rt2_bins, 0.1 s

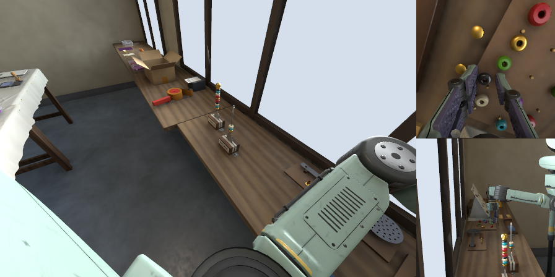R 402 -482 808, 0 0 -100, 100 -5 0, 28. Base. Camera 229 41 1337, 64 36 -68, 49 -87 0

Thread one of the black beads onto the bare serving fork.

0 128 128 128 128 128 130 231 128 128 128
